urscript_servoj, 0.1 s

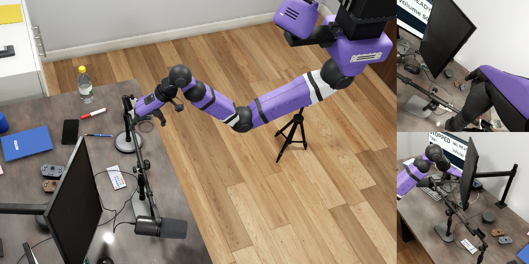R joints 4 51 89 9 -104 -12, 662 -31 1232, 0 0 -100, 100 0 0, 65, tips 15 -10 122, 16 103 119, 7 36 87, -9 31 78, -18 32 71. Torso joints 449. Base. Camera 810 964 2415, -21 -61 -77, -97 24 7
servoj([0.0619, 0.8957, 1.5566, 0.1597, -1.8105, -0.2047])
rq_move(77)
set_thumb([0.015, -0.010, 0.122])
set_index([0.016, 0.103, 0.119])
set_middle([0.007, 0.036, 0.087])
set_ring([-0.009, 0.031, 0.078])
set_little([-0.018, 0.032, 0.071])
set_torso([0.449])
set_base([0.000, 0.000, 0.0000])

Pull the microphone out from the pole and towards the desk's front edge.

servoj([0.0630, 0.8948, 1.5578, 0.1573, -1.8110, -0.2037])
rq_move(76)
set_base([-0.007, 0.051, -0.0234])
